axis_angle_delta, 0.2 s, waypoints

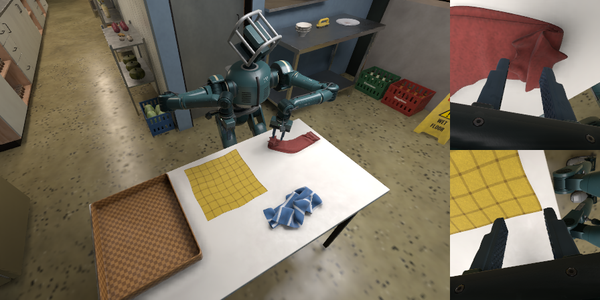R 338 -271 961, -2 0 -100, -100 0 2, 42. L 374 21 864, -4 -3 -100, -70 -71 5, 36. Base. Camera 1100 -552 1700, -65 23 -72, 37 93 -4

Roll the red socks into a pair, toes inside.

right position: 0.0 0.0 0.1
left position: -0.5 -0.4 0.3; rotation: 0.70 -0.72 0.00 7.9; gripper: 4.3
